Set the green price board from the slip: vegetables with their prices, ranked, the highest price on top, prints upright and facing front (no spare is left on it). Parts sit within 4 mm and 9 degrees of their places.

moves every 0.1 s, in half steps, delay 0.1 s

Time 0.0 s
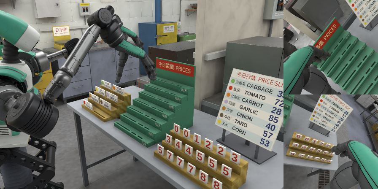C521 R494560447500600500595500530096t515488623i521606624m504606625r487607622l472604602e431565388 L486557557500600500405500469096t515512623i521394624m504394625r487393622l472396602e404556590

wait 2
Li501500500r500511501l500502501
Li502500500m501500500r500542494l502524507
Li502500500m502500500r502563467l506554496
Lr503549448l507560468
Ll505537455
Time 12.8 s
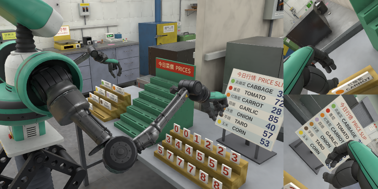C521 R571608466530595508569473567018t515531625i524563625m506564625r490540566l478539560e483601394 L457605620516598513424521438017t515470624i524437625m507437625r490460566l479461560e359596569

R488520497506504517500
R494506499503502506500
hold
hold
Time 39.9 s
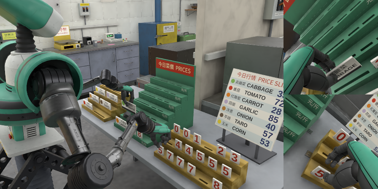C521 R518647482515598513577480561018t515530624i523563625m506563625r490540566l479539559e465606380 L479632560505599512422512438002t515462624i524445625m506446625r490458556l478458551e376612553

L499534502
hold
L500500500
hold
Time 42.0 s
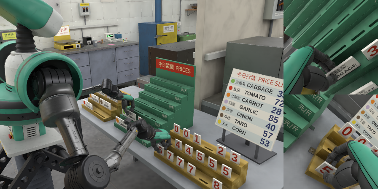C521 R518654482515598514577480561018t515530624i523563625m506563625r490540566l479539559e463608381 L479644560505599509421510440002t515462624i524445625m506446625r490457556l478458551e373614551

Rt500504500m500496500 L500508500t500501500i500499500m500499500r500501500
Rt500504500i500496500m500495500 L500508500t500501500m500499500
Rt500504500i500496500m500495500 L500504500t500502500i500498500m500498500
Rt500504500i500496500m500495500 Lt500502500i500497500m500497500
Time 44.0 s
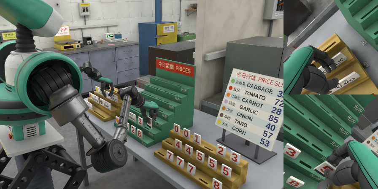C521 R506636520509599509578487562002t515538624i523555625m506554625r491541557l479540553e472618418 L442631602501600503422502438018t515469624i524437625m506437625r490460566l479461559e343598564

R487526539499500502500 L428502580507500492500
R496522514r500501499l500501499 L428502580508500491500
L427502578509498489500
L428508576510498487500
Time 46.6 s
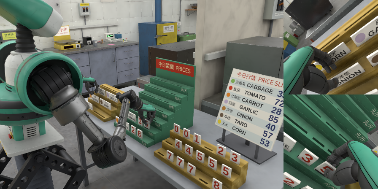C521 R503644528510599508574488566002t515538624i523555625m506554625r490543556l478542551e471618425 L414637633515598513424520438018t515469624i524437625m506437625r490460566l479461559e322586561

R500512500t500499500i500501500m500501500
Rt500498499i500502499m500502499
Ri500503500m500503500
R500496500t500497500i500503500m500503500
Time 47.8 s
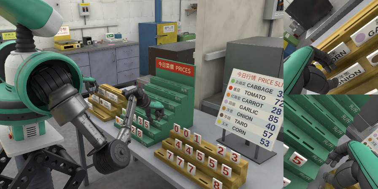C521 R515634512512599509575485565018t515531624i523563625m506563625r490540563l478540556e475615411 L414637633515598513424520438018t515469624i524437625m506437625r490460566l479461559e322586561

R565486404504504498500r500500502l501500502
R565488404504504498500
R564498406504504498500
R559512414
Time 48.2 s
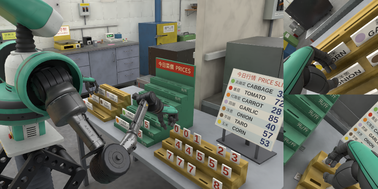C521 R529631492513598512576482563018t515530624i523563625m506563625r490540566l479540559e476607392 L414637633515598513424520438018t515469624i524437625m506437625r490460566l479461559e322586561

R540530440501502498500
R521540468
R507532488
hold
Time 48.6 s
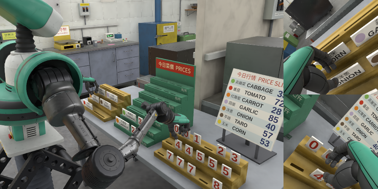C521 R538636479515598513576480561018t515530624i523563625m506563625r490540566l479540559e473602382 L414637632515598513424520438018t515469624i524437625m506437625r490460566l479461559e322586561

hold
hold
R502514501
R502528501t500502500m500498500
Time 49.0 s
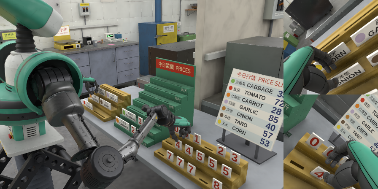C521 R538638479515598513576480561018t515530624i523563625m506563625r490540566l479540559e473602382 L414637633515598513424520438018t515469624i524437625m506437625r490460566l479461559e322586561

R500536500t500504500i500497500m500496500
R498534499m500496500
R499522502t500503500m500495500
Rt500503500i500497500m500495500
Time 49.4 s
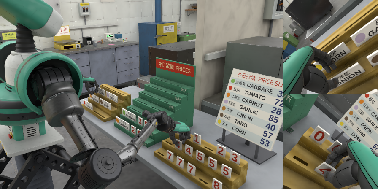C521 R538645479515598513576480561011t515534624i523561625m506559625r490540566l479540559e471604383 L414637633515598513424520438018t515469624i524437625m506437625r490460566l479461559e322586561

Rt500503500m500495500
Rt500503500i500497500m500495500
Rt500499500i500497500m500499500
R498496499i500497501m500501500
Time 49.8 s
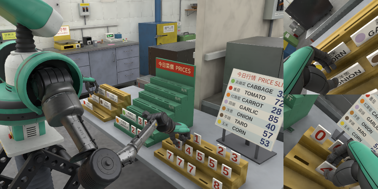C521 R538646479515598513576480561005t515536624i523558625m506555626r490540566l479540559e471605384 L414637633515598513424520438018t515469624i524437625m506437625r490460566l479461559e322586561

R498482499i500497501
R500462500i500495500
R500438500t500502499i500498499m500498499
R497424505t501507498i499497498m500496498r500500499l500500499
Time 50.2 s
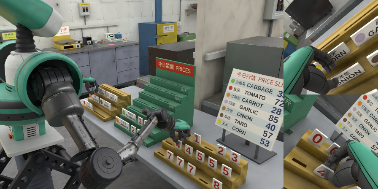C521 R538640479515598513576480561005t515534624i524554626m506556626r490540566l479540559e472604383 L414637633515598513424520438018t515469624i524437625m506437625r490460566l479461559e322586561

R490414522t501512497i499497498m500494497r500500497l500500497
R479416543501500503500i499496498
R466438570i499495498r500500497l501500497
R458468589498500503500m499495498r500500497
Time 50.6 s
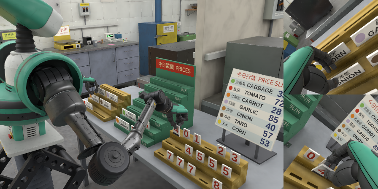C521 R535624485514598513577481561002t515537624i523554625m507554625r490540563l479540557e477601386 L414637632515598513424520438018t515469624i524437625m506437625r490460566l479461559e322586561

R453488600r500500497l501501498
R452498602498498503500r500500497l500500498
R450502601498498503500
R450502601498500503500r500501497l500500498
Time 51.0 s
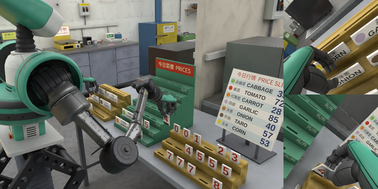C521 R525622505512599512577483562002t515537624i523554625m506554625r490540560l479540554e481607404 L414637633515598513424520438018t515469624i524437625m506437625r490460566l479461559e322586561

R450500601498500503500
R451500599
R451502599499498502500r499501499l500501499
R451504599499498502500e493494591
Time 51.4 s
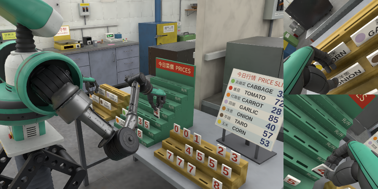C521 R515622525510599510577486562002t515537624i523554625m506554625r491541557l479540552e481611425 L414637633515598513424520438018t515469624i524437625m506437625r490460566l479461559e322586561

R453514593499500502500
R459526582499500502500r500501499l500501499
R472540556
R487542527
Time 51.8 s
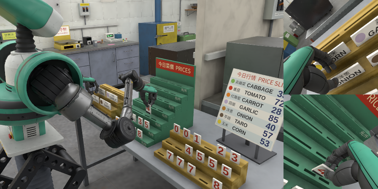C521 R505626544508599508577488563002t515537624i523554625m506554625r490542556l478542551e478610443 L414638633515598513424520438018t515469624i524437625m506437625r490460566l479461559e322586561

R497530505500500500500
hold
hold
hold
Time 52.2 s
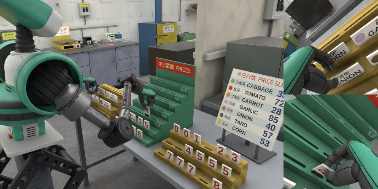C521 R504630546509599509577488563002t515537624i523554625m506554625r490542556l478542551e476611445 L414637632515598513424520438018t515469624i524437625m506437625r490460566l479461559e322586561

R503504499495500504500 L502514501
R504504500492502507500 L502528501
R506502501492502507500e510484515 L502536501
R505502499492502507500 L502534501
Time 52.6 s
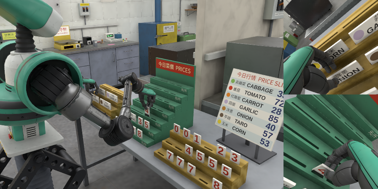C521 R504630546506600505577492563002t515537624i523554625m506554625r490542556l478542551e477610446 L414641633515598513424520438018t515469624i524437625m506437625r490460566l479461559e322588561

R506506497493500505500t500510497i499496499r500501500e517484503 L500520500
R504510498496500502500 L501508498
R502514497
R498516499e503500495
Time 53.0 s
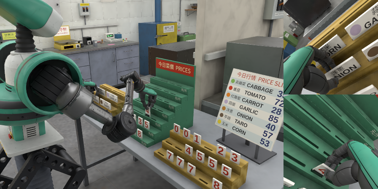C521 R505631546504600501578496563002t515537624i523554625m506554625r490543556l478542551e479607448 L414645633515598513424520438018t515469624i524437625m506437625r490460566l479461559e323590560

R500510500
hold
hold
R501490498
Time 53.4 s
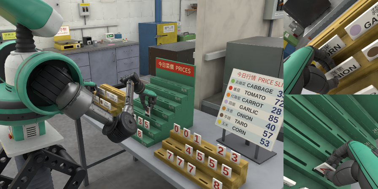C521 R505632546504600501578496563002t515537624i523554625m506554625r490543556l478542551e480607447 L415645633515598513424520438018t515469624i524437625m506437625r490460566l479461559e323590560

R501482498
R500482500
hold
R500496500
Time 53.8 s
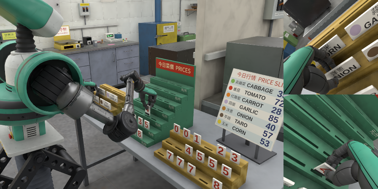C521 R505630546504600501578496563002t515537624i523554625m506554625r490543556l478542551e480606448 L415645633515598513424520438018t515469624i524437625m506437625r490460566l479461559e323590560

hold
R500500500
R497508501
R496514502498498499500
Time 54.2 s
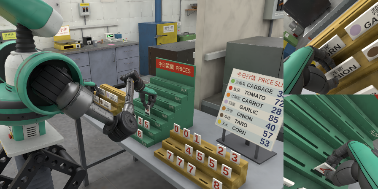C521 R505630546504600501578496563002t515537624i523554625m506554625r490543556l478542551e480606448 L415645633515598513424520438018t515469624i524437625m506437625r490460566l479461559e323590560

R497514501
R498512499
R498512499
R500510500
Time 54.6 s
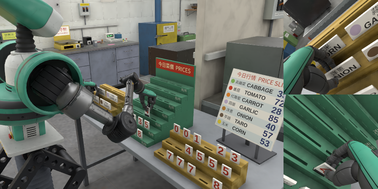C521 R505633546504600500577497563002t515537624i523554625m506554625r490543556l478542551e479607447 L415645633515598513424520438018t515469624i524437625m506437625r490460566l479461559e323590560

R500506500
hold
hold
hold
R500506500t500505498i500498499m500497499 Lt500495500i500504500m500505500
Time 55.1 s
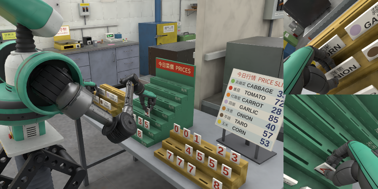C521 R505634546504600501577496563002t515537624i523554625m506554625r490543556l478542551e479607447 L415645633515598513424520438018t515469624i524437625m506437625r490460566l479461559e323590560

R500512500t499500500i500499500m500499500
R500512500t500499500i500501500m500501500 Lt500495500i499504500m500505500
Rt500499500i500502500m500502500 Lt500496500i499504500m500505500
Rt500498500i500503500m500503500 Lt500496500i500504500m500505500
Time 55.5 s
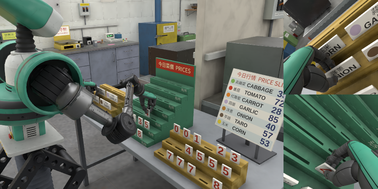C521 R505636546504600501577496563005t514535624i524555625m506555625r490543556l478542551e479608447 L415645633515598513424520438008t515464624i524441625m506442626r490460566l479461559e323590560

R501496498t500497500i500503500m500503500 Lt500496500i500504500m500506500
R502480497t501495500i500507500m500507500r500498503l500499503 Lt500501500i500504500m500501499
R507464488503500499500r500497504 L500496500i500505500m500500499
R524462463504500498500r500498506l501498506 L498480499t500493498i500501499m500503498
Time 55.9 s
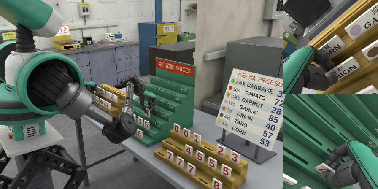C521 R505633546504600501577496563014t515532624i524561625m506561625r490542558l478541552e479607447 L415645633515598513424520438004t515464625i524445626m506445626r490460566l479461559e323590560

R545468434505500496500l500499503 L498458499t501487496i499501498m500506498r500500498l500499498
R558478416506500494500l500500503 L501432498t501484495i499503498m499507498r500500497l501500497
R562484409507500495500r500500502l500500502e522498406 L504412498i499505498m499507497r500500497l501499497
R562488409507500495500r500500502e519494404 L516402484501500498500t501488496r500500497l501499498
